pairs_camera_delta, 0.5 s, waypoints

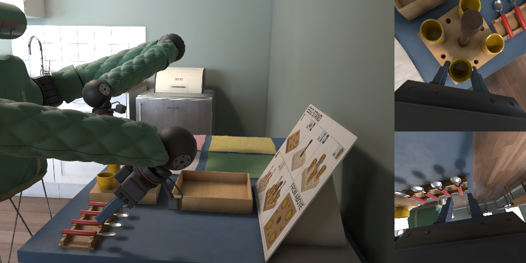R -192 171 795, -71 66 22, -10 22 -97, 34. L -253 83 1142, 27 96 -10, -74 14 -66, 48. Base. Camera 419, 2 -98 -22

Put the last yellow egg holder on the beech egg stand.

R: position x=+0 y=+0 z=+0 | L: position x=+0 y=+5 z=+0 grip=-6 | base forward=+0 left=+1 turn_left=+0.0
